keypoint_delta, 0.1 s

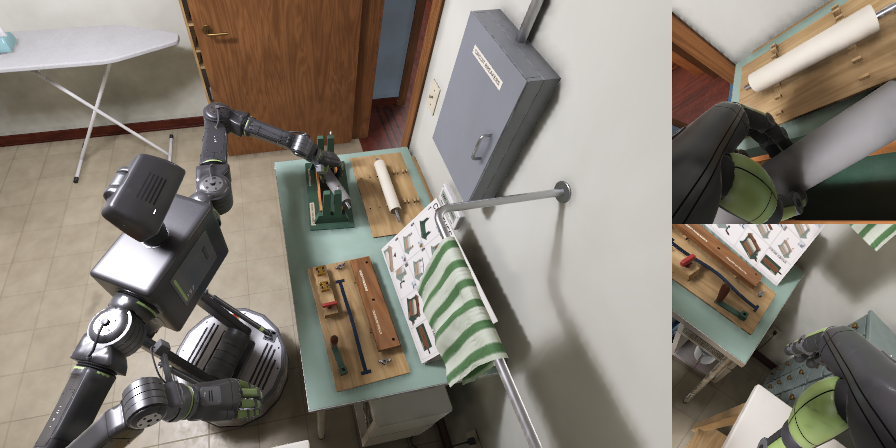R -207 920 180, 1 100 0, 96 -1 26, 96, tips 15 -12 123, 21 106 124, 4 106 125, -13 107 122, -28 104 102. L 11 1114 1014, 0 100 0, -89 0 -46, 38, tips 15 -21 124, 23 -74 125, 6 -74 125, -10 -40 61, -21 -40 55. Base. Camera 1212, 2 81 58, 100 -3 0

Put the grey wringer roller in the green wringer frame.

L500500500513500507486500494t503467489i499518496m500518494r500500498l500500499 B500500500
